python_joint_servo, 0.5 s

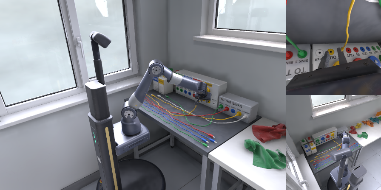R joints 37 38 75 46 57 -88, 590 -235 87, 59 31 -74, -46 89 0, 28. Torso joints 369. Base. Camera -574 -1113 812, 51 75 -42, 81 -59 -6
arm.servo_j([0.653, 0.663, 1.301, 0.809, 0.990, -1.532])
arm.gripper.move(0.028)
torso.move(0.369)
base.move(0.000, 0.000, 0.000)

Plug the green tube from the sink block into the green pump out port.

arm.servo_j([0.462, 0.603, 1.432, 0.819, 1.139, -1.805])
